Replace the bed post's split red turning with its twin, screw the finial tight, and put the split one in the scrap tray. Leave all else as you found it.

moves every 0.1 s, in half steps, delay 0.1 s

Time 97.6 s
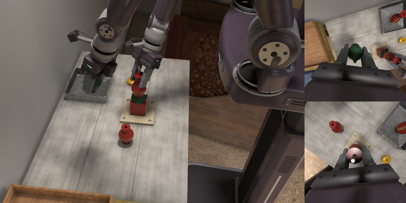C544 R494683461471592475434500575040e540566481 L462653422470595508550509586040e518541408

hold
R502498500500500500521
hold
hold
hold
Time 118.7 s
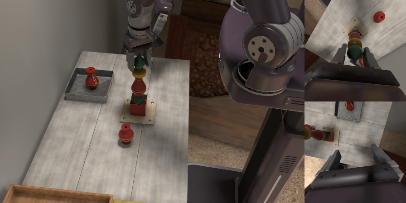C544 R504659514467594491472500596093e549541507 L496664462500600500419500442052e525549436

L502498498500386500500
L502498498500386500500
L502498498500386498500
L502498498502384498500
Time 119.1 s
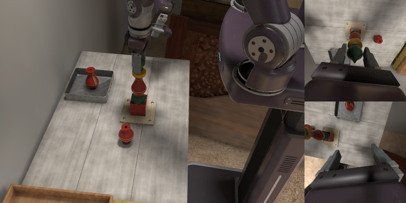C544 R504659514467594491472500596093e549541507 L496664462500600500488500401052e525549436

L502498498502386500500
L502498498500384500500
L502498498500386500500
L502500498500386500500
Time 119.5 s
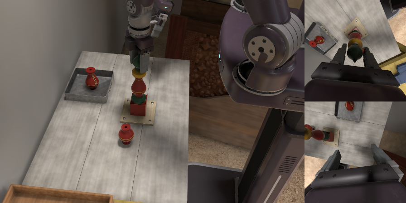C544 R504659514467594491472500596093e549541507 L496664462500600500565500424052e525549436

L502500498502386500500
L502498498502386500500
L502498496500384500500
L502498496500384500500
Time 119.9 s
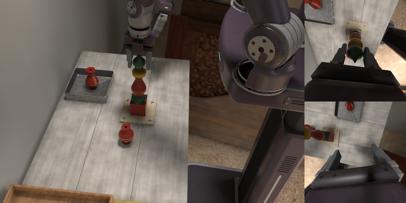C544 R504659514467594491472500596093e549541507 L496664462500600500600500496052e525549436

L502498498500400500483
L502498498500478500500
L502498498500562500500
L502498498500606500500
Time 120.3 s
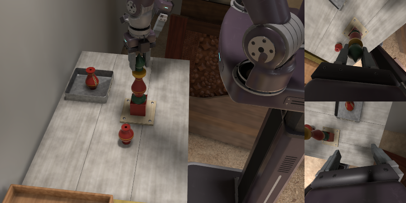C544 R504659514467594491472500596093e549541507 L496664462500600500593500536040e525549436

L502498498500616500492
L502498498500616502500
L504498498500616502500
L504498498500614502500
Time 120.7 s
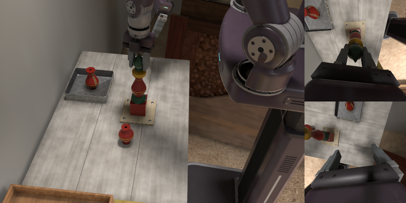C544 R504659514467594491472500596093e549541507 L496664462500600500590500456040e525549436

L504498498500614502500
L506498499500616502500
L506498497500616500500
L506498497500614500500
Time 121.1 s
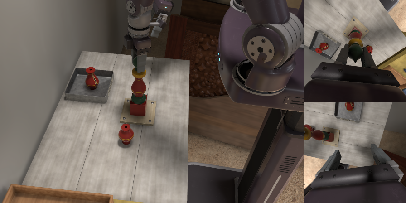C544 R504659514467594491472500596093e549541507 L495664462500600500528500404040e525549436

L506498497500614500500
L507498495500616500500
L507498495500616500500
L507498495500614500500
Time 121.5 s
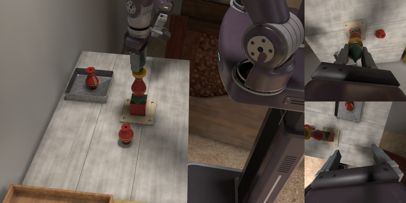C544 R504659515467594491472500596093e549541507 L495664463500600500448500415040e525549436

L507498495498614500500
L505498492498614502500
L505498492500614502500
L505498492498614502500
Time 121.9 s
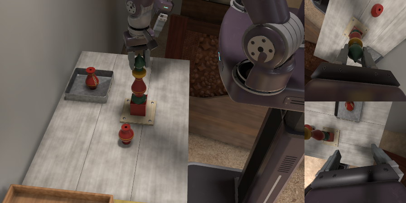C544 R504659515467594491472500596093e549541507 L496664463500600501402500480040e525549436

L503498492498616502500
L503498492498616502500
L503498492500614502500
L501498492500614502500
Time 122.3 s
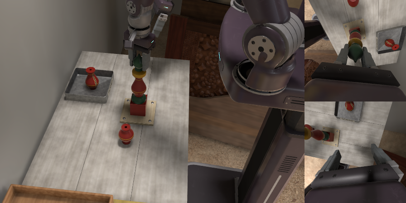C544 R504659515467594491472500596093e549541507 L496665463501600500419500559040e525549436

L501498494500614502500
L501498494500616502500
L501498494500614502500
L501498494502614502500
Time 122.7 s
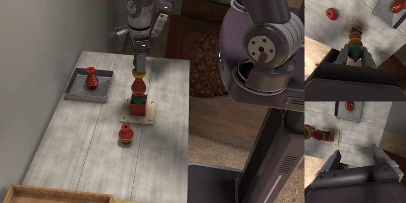C544 R504659514467594491472500596093e549541507 L496665463501600500489500599040e525550436

L500498496502608502500
L500498496502570502500
hold
L500498496500504500500
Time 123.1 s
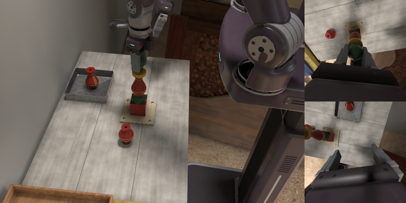C544 R504659514467594491472500596093e549541507 L496665462500600500548500588040e525549436

hold
hold
L500498496500454500510
L500498496502408500500
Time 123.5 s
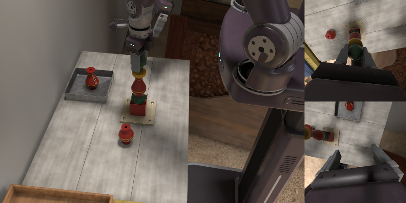C544 R504659514467594491472500596093e549541507 L496665462500600500546500589040e525549436

L500498498502384500500
L502498498500384500500
L502498500500386500500
L502498498500386498500
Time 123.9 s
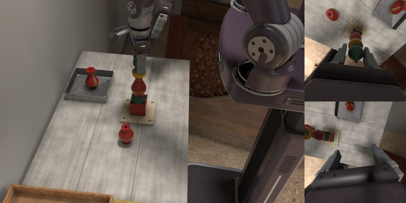C544 R504659514467594491472500596093e549541507 L496665462500600500468500595050e525549436

L502498498500384498500
L500498498500384500500
L500500498500386500500
L502500498502386500500
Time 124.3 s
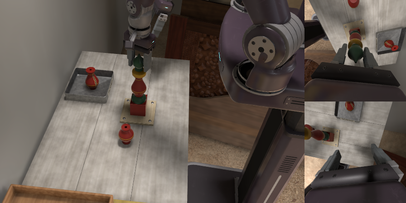C544 R504659514467594491472500596093e549541507 L496665462500600500408500540050e525549436

L502498498502386500500
L502498498500386500500
L502498498500386498500
L502498498500386498500
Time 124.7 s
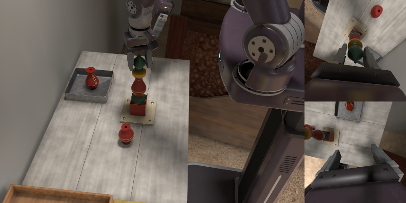C544 R504659514467594491472500596093e549541507 L496665462500600500408500460050e525549436

L500498496502386500500
L502498496502384500500
L502498498500384500500
L502498498500384498500
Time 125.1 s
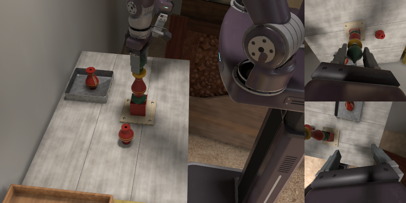C544 R504659514467594491472500596093e549541507 L496665462500600500468500405050e525549436

L502498498502386500500
L502498498502386500500
L502498498500386500500
L500498498500386498500
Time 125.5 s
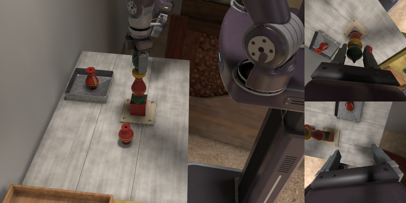C544 R504659514467594491472500596093e549541507 L496665462500600500548500412050e525549436

L500498498502386500500
L500500498502386500500
L502500498500386500500
L502498498500386500500
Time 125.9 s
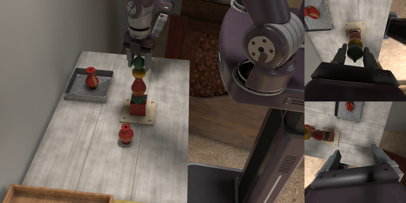C544 R504659514467594491472500596093e549541507 L496665462500600500597500476050e525549436

L502498498500386500500
L502498498502400500485
L502498498502476500500
L502498496500560500500
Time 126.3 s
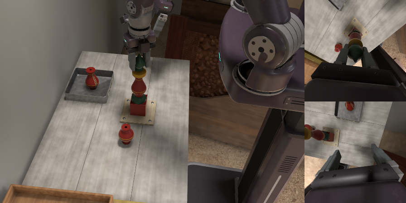C544 R504659514467594491472500596093e549541507 L496665462500600500589500546040e525549436

L502498496500606500500
L502498496500616500492
L502498498500616502500
L504498498500614502500
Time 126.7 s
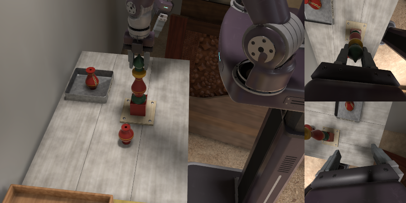C544 R504659514467594491472500596093e549541507 L496665462500600500597500475040e525549436

L504498496500614502500
L504498496500614502500
L504498496500616502500
L504498496500616502500
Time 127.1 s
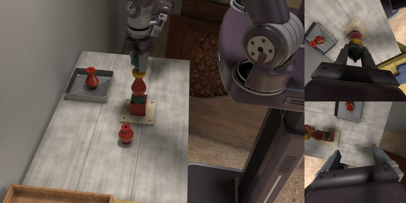C544 R504659515467594491472500596093e549541507 L496665462500600500547500412040e525550436

L504498496500614502500
L504498496500614500500
L504498496500614500500
L505498494498614500500
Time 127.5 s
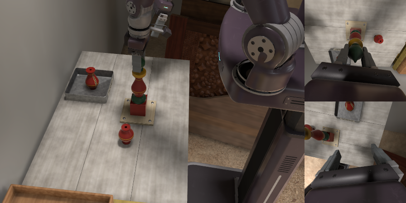C544 R504659514467594491472500596093e549541507 L496665463500600500467500406040e525550436

L505498494498616500500
L505498494498616502500
L505498494498616502500
L505498494498614502500
